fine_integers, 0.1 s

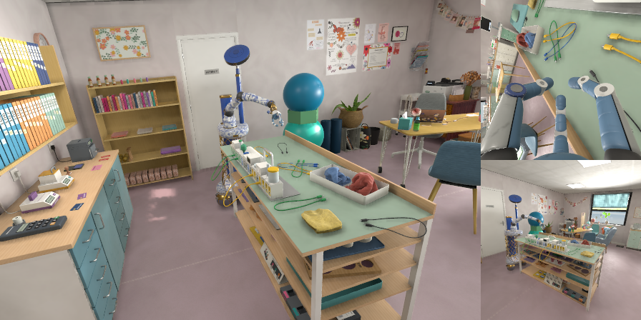R 713 391 1108, 82 7 -58, -57 -5 -82, 29, tips 0 -22 147, 19 11 146, -19 11 147. Base. Camera 2891 -205 1660, -93 9 -36, 13 99 -8
71333,39076,110785,-17056,15605,-8146,2871,0,-2225,14665,1947,1120,14640,-1939,1112,14653,0,0,0

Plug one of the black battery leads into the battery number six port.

71314,39070,110800,-17053,15605,-8148,2903,0,-2223,14670,1960,1119,14636,-1944,1124,14649,-159,1881,-221
